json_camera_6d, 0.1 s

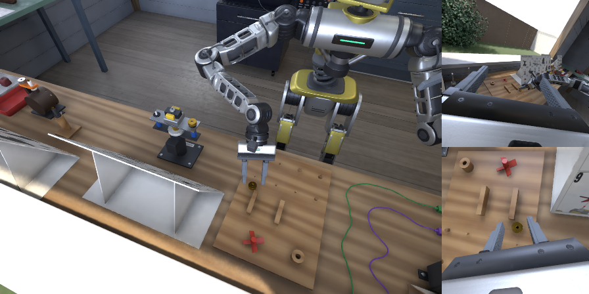R 103 103 766, -3 96 28, -100 -4 4, 48. L 499 -99 538, -91 36 -20, -41 -76 50, 110. Base. Camera 716, 0 -64 -77
{"right": {"position": [0.103, 0.103, 0.766], "rotation": [-0.047, 0.281, -0.959, -0.998, -0.043, 0.037], "gripper": 0.048}, "left": {"position": [0.499, -0.099, 0.538], "rotation": [-0.024, -0.541, -0.840, -0.411, -0.761, 0.502], "gripper": 0.110}, "base": [0.000, 0.000, 0.000]}

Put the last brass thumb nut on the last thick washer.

{"right": {"position": [0.103, 0.111, 0.776], "rotation": [-0.039, 0.282, -0.959, -0.999, -0.035, 0.031], "gripper": 0.048}, "left": {"position": [0.499, -0.098, 0.538], "rotation": [-0.024, -0.541, -0.840, -0.411, -0.761, 0.502], "gripper": 0.110}, "base": [0.000, 0.000, 0.000]}
